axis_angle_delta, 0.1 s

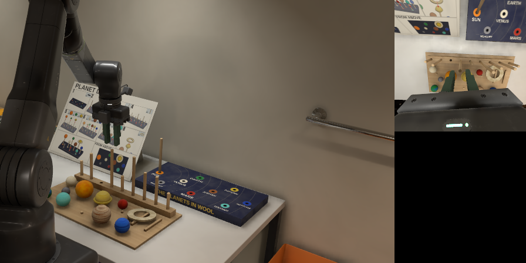R 573 189 193, 9 1 -100, 11 -99 0, 25. Base. Camera -483 -713 731, 82 46 -34, 51 -86 7

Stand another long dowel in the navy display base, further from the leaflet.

position: 0.0 0.0 -1.7
base: 0.0 0.0 0.0
